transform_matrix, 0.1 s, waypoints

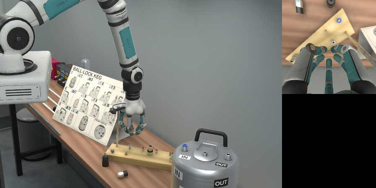R 482 248 128, 3 2 -100, 46 89 3, 27, tips 0 -22 146, 20 -6 146, 13 17 146, -13 18 146, -20 -7 146. Base. Camera 252 -1190 859, 17 92 -36, 99 -17 2
matrix: -0.888 0.458 0.030 0.482 0.459 0.888 0.019 0.248 -0.018 0.031 -0.999 0.128; gripper: 0.027; thumb: 0.000 -0.022 0.146; index: 0.020 -0.006 0.146; middle: 0.013 0.017 0.146; ring: -0.013 0.018 0.146; little: -0.020 -0.007 0.146
base: 0.000 0.000 0.000

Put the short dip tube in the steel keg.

matrix: -0.900 0.435 0.002 0.480 0.435 0.900 0.002 0.256 -0.001 0.003 -1.000 0.125; thumb: 0.000 -0.021 0.146; index: 0.020 -0.007 0.146; little: -0.021 -0.007 0.146
